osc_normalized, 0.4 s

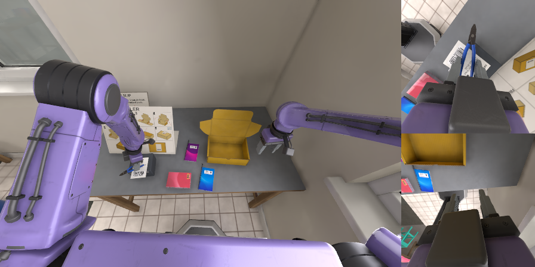R 443 -267 253, 0 0 -100, 16 -99 0, 50. L 408 347 117, -18 25 -95, 82 58 0, 34. Base. Camera 127 4 753, 62 2 -79, 4 -100 0

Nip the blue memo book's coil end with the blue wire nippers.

[0.000, 0.000, 0.000, 0.000, 0.000, 0.000, -0.06, 0.050, -0.330, 0.057, -0.287, -0.248, 0.204, 0.49, 0.000, 0.000, 0.000]
